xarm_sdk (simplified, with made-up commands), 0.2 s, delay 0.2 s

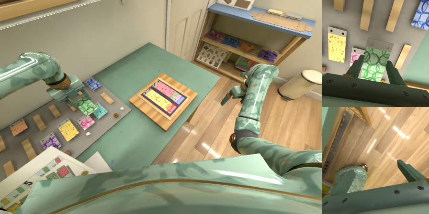R 439 -457 15, 0 0 -100, 0 -100 0, 110. L 474 343 98, 0 1 -100, 70 -71 -1, 57. Base. Camera 144 -7 532, 51 -6 -86, -11 -99 0
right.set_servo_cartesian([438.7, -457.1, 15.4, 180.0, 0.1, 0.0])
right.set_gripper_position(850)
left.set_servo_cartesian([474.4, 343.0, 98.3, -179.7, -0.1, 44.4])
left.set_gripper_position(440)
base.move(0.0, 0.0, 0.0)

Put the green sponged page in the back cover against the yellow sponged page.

right.set_servo_cartesian([438.7, -457.1, 15.3, 180.0, 0.0, 0.0])
left.set_servo_cartesian([466.1, 241.7, 97.0, -180.0, -0.4, 44.9])
left.set_gripper_position(364)
base.move(0.0, 0.3, 0.0)
